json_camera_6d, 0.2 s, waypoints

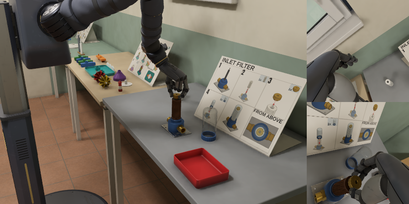R 93 -30 1224, 0 93 38, 93 14 -35, 20, tips 14 29 124, 24 64 125, 6 63 124, -9 40 62, -21 39 55. L 45 -531 1300, 1 93 38, -87 19 -45, 96, tips 15 12 123, 21 -106 124, 4 -106 125, -13 -107 122, -28 -104 102. Camera 595, -1 -93 -38
{"right": {"position": [0.093, -0.030, 1.224], "rotation": [0.377, -0.349, 0.858, 0.926, 0.138, -0.351], "gripper": 0.020, "thumb": [0.014, 0.029, 0.124], "index": [0.024, 0.064, 0.125], "middle": [0.006, 0.063, 0.124], "ring": [-0.009, 0.040, 0.062], "little": [-0.021, 0.039, 0.055]}, "left": {"position": [0.045, -0.531, 1.300], "rotation": [0.488, 0.325, -0.810, -0.873, 0.190, -0.449], "gripper": 0.096, "thumb": [0.015, 0.012, 0.123], "index": [0.021, -0.106, 0.124], "middle": [0.004, -0.106, 0.125], "ring": [-0.013, -0.107, 0.122], "little": [-0.028, -0.104, 0.102]}}

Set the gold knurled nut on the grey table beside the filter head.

{"right": {"position": [0.094, -0.031, 1.224], "rotation": [-0.128, -0.371, 0.920, 0.992, -0.053, 0.117], "gripper": 0.005, "thumb": [0.017, 0.050, 0.117], "index": [0.022, 0.052, 0.121], "middle": [0.006, 0.056, 0.121], "ring": [-0.010, 0.040, 0.059], "little": [-0.021, 0.039, 0.054]}, "left": {"position": [0.047, -0.530, 1.300], "rotation": [0.488, 0.325, -0.810, -0.873, 0.190, -0.449], "gripper": 0.096, "thumb": [0.015, 0.012, 0.123], "index": [0.021, -0.106, 0.124], "middle": [0.004, -0.106, 0.125], "ring": [-0.013, -0.107, 0.122], "little": [-0.028, -0.104, 0.102]}}
